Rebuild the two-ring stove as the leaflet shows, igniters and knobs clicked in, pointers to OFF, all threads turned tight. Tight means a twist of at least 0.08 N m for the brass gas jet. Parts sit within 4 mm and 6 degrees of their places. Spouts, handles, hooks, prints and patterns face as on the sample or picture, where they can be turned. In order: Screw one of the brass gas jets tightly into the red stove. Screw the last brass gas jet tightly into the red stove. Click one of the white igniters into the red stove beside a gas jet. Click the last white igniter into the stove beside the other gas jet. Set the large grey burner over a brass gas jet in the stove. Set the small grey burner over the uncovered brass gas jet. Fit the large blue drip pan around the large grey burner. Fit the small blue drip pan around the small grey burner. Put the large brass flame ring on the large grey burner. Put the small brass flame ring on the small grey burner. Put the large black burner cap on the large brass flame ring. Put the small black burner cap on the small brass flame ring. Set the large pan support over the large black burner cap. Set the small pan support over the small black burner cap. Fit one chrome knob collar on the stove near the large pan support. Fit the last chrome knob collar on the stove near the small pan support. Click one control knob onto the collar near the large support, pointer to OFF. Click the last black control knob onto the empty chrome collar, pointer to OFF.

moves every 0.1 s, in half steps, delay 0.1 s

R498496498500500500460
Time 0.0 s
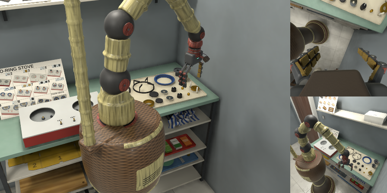C533 R566701590500600500572500570132e509560540

R489498502500500500460
R474498509500500500460
R450498519
R427496531
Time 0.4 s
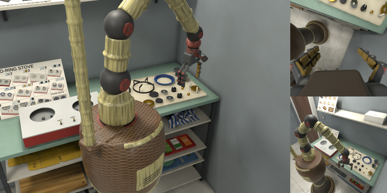C533 R563701591501600500572500570129e508559540

R409496538500500502460
R400496542500500502460
R398498544500500500460
R396496543502500500460
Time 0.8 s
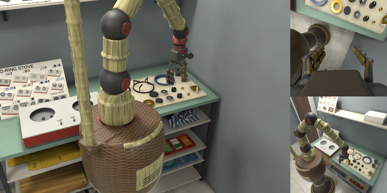C533 R545701600501600499572500570097e500558542

R396498543502500502460
R398496544502500502460
R398496544502498502460
R398496544502498502460
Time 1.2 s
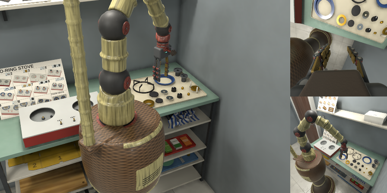C533 R526701608501600500572500569065e492557545

R398496544
R398498544
R398496544
R398496544
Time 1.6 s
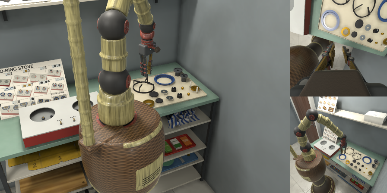C533 R506701617501600500571499570028e484557549

R400496542
R407496541
R423496532
R442496526
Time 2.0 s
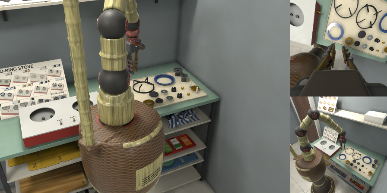C533 R483701628501600500571500570025e476558553

R463498513
R478498506
R491496502
hold
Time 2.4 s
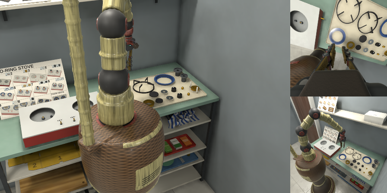C533 R476702631500600500571500570025e473559556

R498496498500500500500
hold
hold
hold
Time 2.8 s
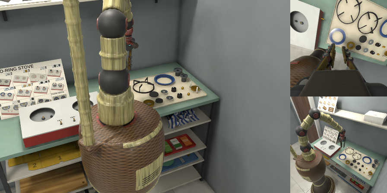C533 R476701631500600500571500570025e472559556

hold
R501494494
R501492494
hold
R501496496
hold
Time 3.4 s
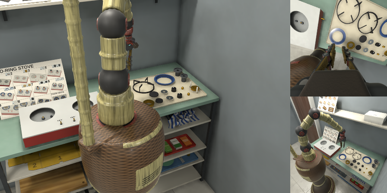C533 R476701631500600500571500570025e473559555

hold
hold
B499497498
B498491494
B496484489
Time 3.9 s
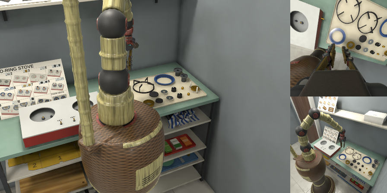C533 R477701631500600500572500570025e473559556

B494476485
B492470481
B491463476
B489458472
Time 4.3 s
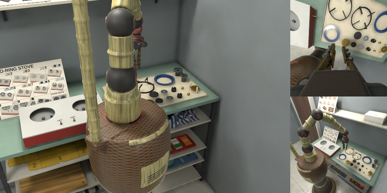C533 R492701636500600500575500567025e483559560

B488454470
B487451468
B486448466
B485446464
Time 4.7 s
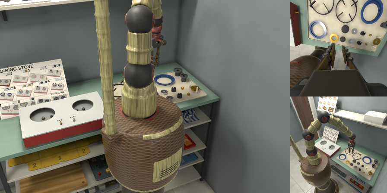C533 R521701643500600500580500560025e504559569

B485445464
B485446464
B486447466
B487450467
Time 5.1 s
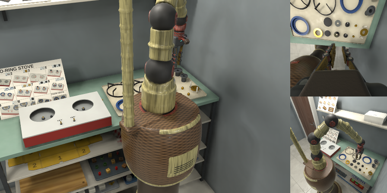C533 R551701648500600500585500553025e531559576

B488453470
B489458472
B490463476
B492469479
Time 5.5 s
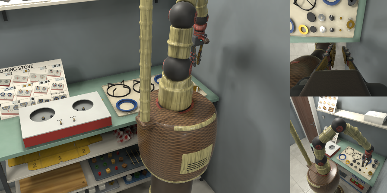C533 R584701651500600500590500544025e554559580

B494476484
B496483489
B497490494
hold
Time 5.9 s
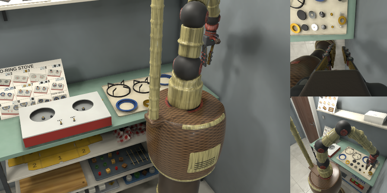C533 R598701651500600500591500540025e567559582

hold
hold
hold
hold
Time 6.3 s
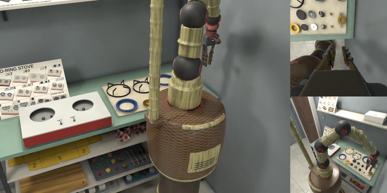C533 R598701651500600500592500540025e568559582

R496512503
R485530507
R472556515
R465572522
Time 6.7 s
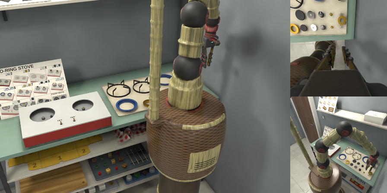C533 R597705652500600500592500540025e569560584

R460588525
R458594528
R458596528
R458594528
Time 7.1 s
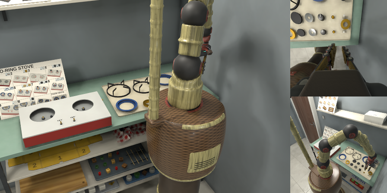C533 R590721658500600499592500540025e569570597

R458590526502498502500
R462582525
R471566519
R480546512502500500500
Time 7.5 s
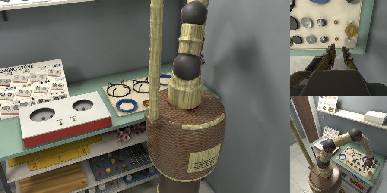C533 R582742664500600499591501541025e568583610

R487524506
R492510501
R496502499
hold
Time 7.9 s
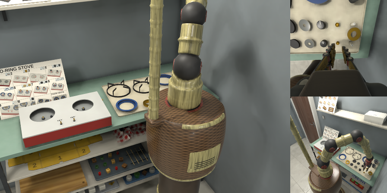C533 R579747666500600500591500541025e567588614

hold
R500498498
hold
hold
hold
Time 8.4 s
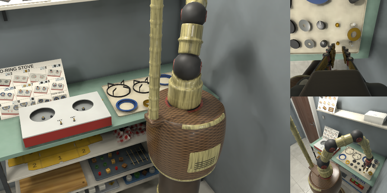C533 R579748666500600500591500541025e567588614

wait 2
R497510496
R495526497
R493546495
R491556497
R493556497
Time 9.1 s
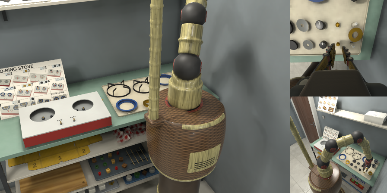C533 R579751666500600500591500541025e567592617

R497546496
R499532496
R499524496
R500514498
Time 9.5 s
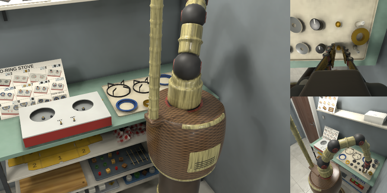C533 R578763666500600499591501541025e568600621

R500508498
hold
hold
hold
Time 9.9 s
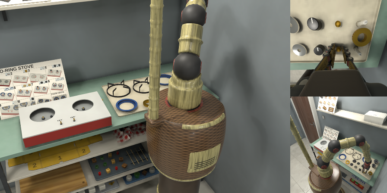C533 R578766666500600500591500541025e568602622

R499496496500500498484
hold
hold
hold
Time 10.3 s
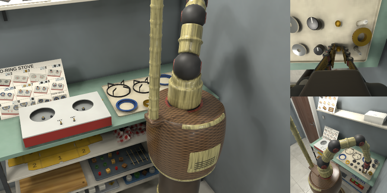C533 R578766666500600500591500541025e568602622

hold
hold
hold
hold
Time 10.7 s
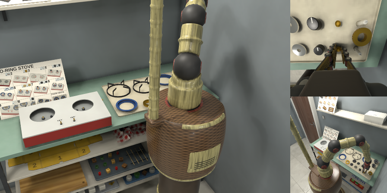C533 R578766666500600500591500541016e568602622

hold
hold
hold
hold
R498478498502500502500
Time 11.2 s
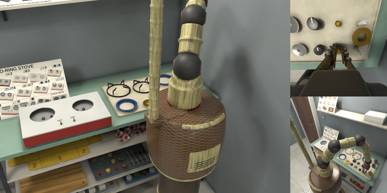C533 R578766666500600500591500541015e568602622

R493458497
R478436490
R456428479500498500500
R428436470500494500500
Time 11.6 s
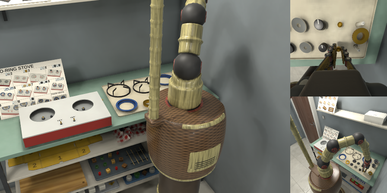C533 R575758665500600501591500541015e566597619

R406452462498492500500
R392472454498490500500
R389480456498488502500
R389488454498484502500
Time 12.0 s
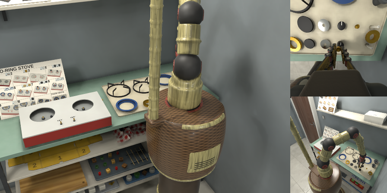C533 R556749658501600501589499546015e555586613

R389490456500482502500
R388492452500480502500
R388492452500480502500
R389490454500478502500
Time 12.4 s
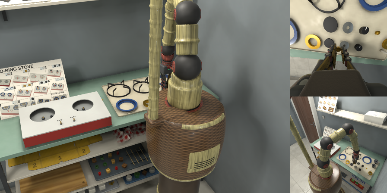C533 R537748650500600501583499556015e541583608

R389492454498478502500
R389492456498480502500
R389492456498480502500
R389492454500480502500
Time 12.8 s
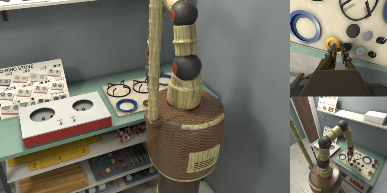C533 R514747642500600501574499567015e526581603

R389492454500480502500
R389492454498480502500
R389490456498480502500
R391492456498478502500
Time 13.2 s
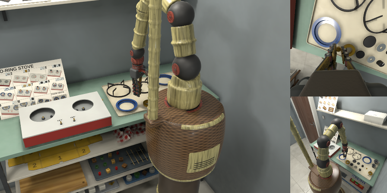C533 R489745632501600501563499578015e512580596

R391492458500478502500
R389492456498480502500
R389490456498480502500
R389490456498480502500
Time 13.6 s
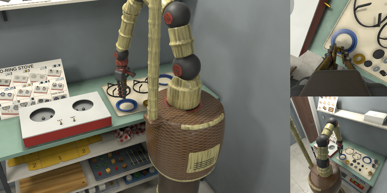C533 R466744623501600501551499586015e499581589

R389490458500480502500
R391492456498480502500
R389492456498480502500
R389492456498480502500
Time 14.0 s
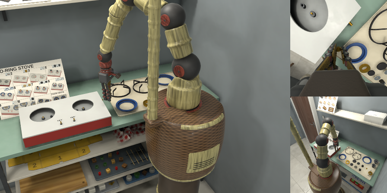C533 R444743615500600501538499592015e488583582

R389492456500480502500
R389490456500478502500
R391490456500478502500
R391490458498480502500
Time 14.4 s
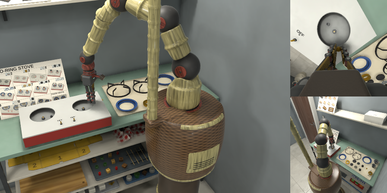C533 R421742606501600501524499597015e477588575

R391492458498480502500
R391490458498480502500
R391490456500480502500
R392490454500482502500
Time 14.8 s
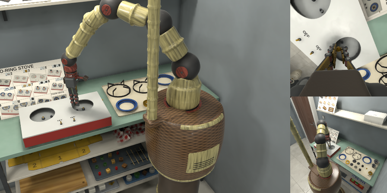C533 R398740598501600500511500599015e467594570

R392490454500484502500
R391490456500486502500
R393492458500488502500
R397498459498492502500
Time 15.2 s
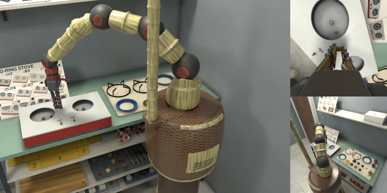C533 R378739590501600501501499600015e457604564

R404502462499494504500
R425508468
R449512476
R476512488500500502500
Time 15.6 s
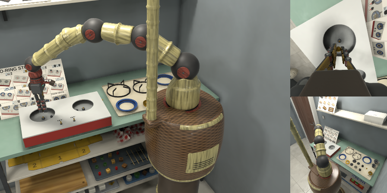C533 R357741582500600500496500600015e448618559

R491508495
hold
hold
hold
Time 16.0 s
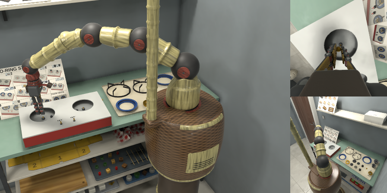C533 R355743581500600500496500600015e445623559

hold
R504496499
R506496501
R508496501
hold
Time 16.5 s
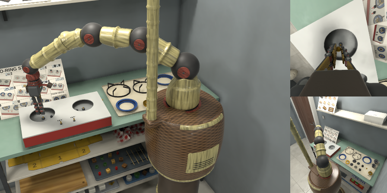C533 R355743581500600501496499600015e446623559

R504494499
hold
hold
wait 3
R503506508
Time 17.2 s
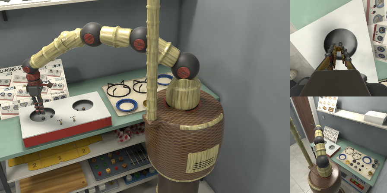C533 R355743581500600501496499600015e446622559

R502518514
R502528514
R503526506
R504522499
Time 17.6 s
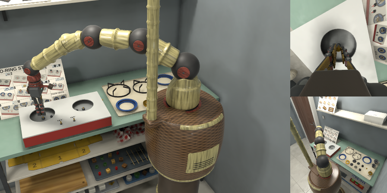C533 R355747583500600500496500600015e445626560

R504516497
R504510497
R504506499
hold
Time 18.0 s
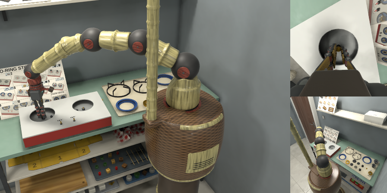C533 R355751583500600501496499600015e444629560

R506500499
hold
hold
hold
R506494497498524500500
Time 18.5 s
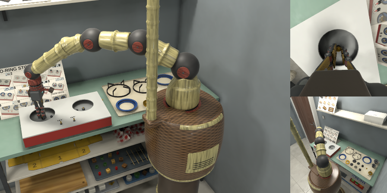C533 R354752584500600501496499600015e444629560

R506494497498550500500
R506494497498578500500
R506494497498596500500
R506494497498606500500
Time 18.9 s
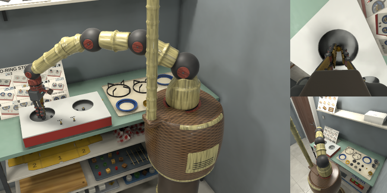C533 R354752584500600501525500597015e444629560

R506494499500610500500
R504494499500610500500
R504494499498610500500
R504494499500608500500
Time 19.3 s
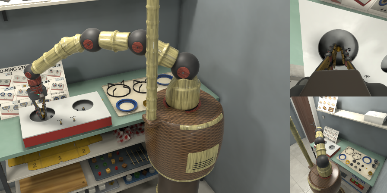C533 R355752583500600501579500562015e444630560

R504494499500608500500
R504494499500608500500
R504494499500608500500
R504494499502608500500
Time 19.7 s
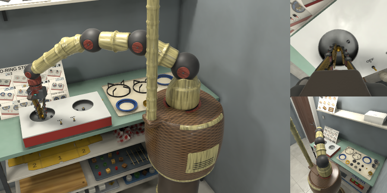C533 R355752583500600500598500482015e444630561

R504494499502608500500
R506494499502608500500
R506494499500606500500
R506494501502594500500
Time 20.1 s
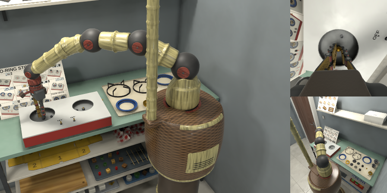C533 R354752583500600500559500420015e444630561

R506494501502576500500
R506494501502554500500
R506494499502536500510
R506494499502518500500
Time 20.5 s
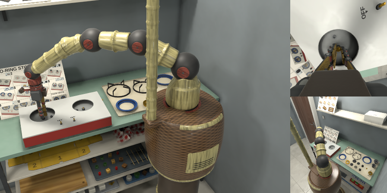C533 R354752583500600500512500401015e444630561

hold
hold
R504496499
hold
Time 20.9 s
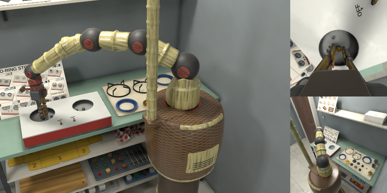C533 R355752584500600500500500400025e444629561

R502498498500496500500
R504496497500476500500
R506494499500452500500
R506494499500422500500
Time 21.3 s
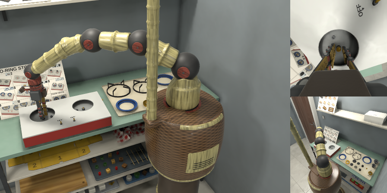C533 R355752583500600500506500400025e444630560

R504494499498402500500
R504496497498392500500
R502496500500390500500
R504496499500388502500
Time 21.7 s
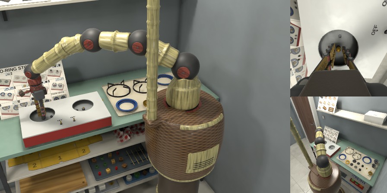C533 R355752583500600500556500417025e444630561

R504494499500388502500
R504494499498390500500
R504494497500390500500
R504496499500388500500
